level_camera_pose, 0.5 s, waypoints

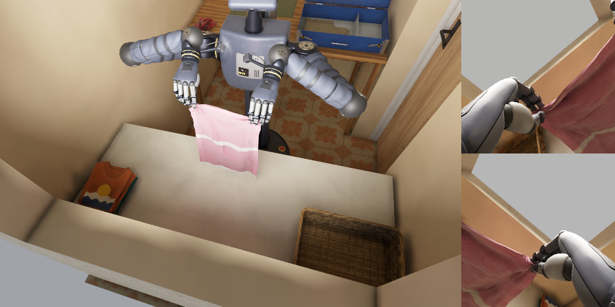R -168 664 670, -6 91 -42, -12 -42 -90, 0, tips 13 45 125, 24 56 127, 4 47 125, -13 47 122, -28 49 109. L 43 694 612, -17 91 -39, 36 42 83, 2, tips 15 -43 122, 21 -60 125, 3 -60 126, -13 -54 122, -28 -56 109. Base. Camera 1110, -5 82 56, 100 6 0
R458666418494591458488458410000t500500500i500500500m500500500r500500500l500500500 L511673403483591461536542583002t500500500i500500500m500500500r500500500l500500500 B500500500

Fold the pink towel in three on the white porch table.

Rt506537481i495474489m501491495 L511673403483591461536542583000t502490496i499509497m501505497
